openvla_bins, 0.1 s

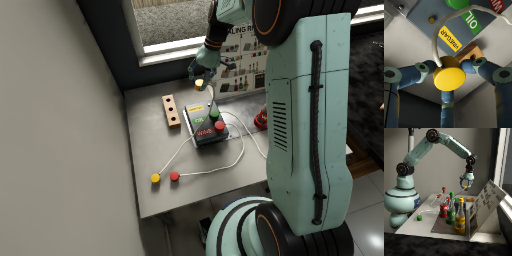R 34 -177 723, -23 65 72, -79 31 -53, 36, tips 0 -26 146, 24 13 146, -22 12 146. Base. Head -17 59. Camera 698, 0 -52 -86

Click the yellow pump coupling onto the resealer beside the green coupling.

139 136 135 127 122 118 38 128 128 128 128 128 128 128 129 128 128 128 128 128 128
